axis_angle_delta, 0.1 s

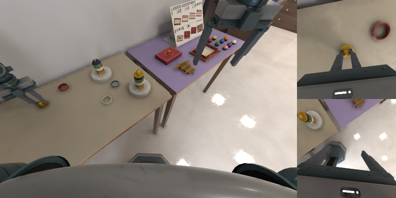R 470 -227 319, 0 0 -100, 0 -100 0, 128. L 446 653 21, 0 0 -100, 65 -76 0, 27. Base. Camera 125 4 569, 56 2 -83, 3 -100 0

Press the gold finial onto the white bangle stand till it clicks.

right position: 0.0 0.0 0.0; rotation: 0.61 -0.79 0.00 0.1
left position: 0.8 -0.8 3.7; rotation: 0.13 -0.72 0.68 0.1; gripper: 1.4
base: 0.0 0.0 0.0
